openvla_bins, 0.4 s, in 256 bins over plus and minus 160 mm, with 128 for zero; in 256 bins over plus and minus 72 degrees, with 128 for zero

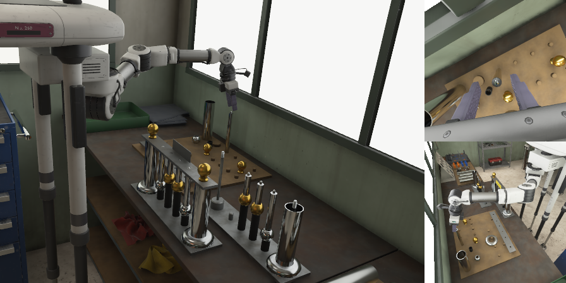R 89 -158 1839, 16 89 43, 29 37 -88, 51. Base. Camera 1563, 9 -93 -36

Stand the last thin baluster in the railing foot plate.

126 160 140 128 128 128 108 128 128 128
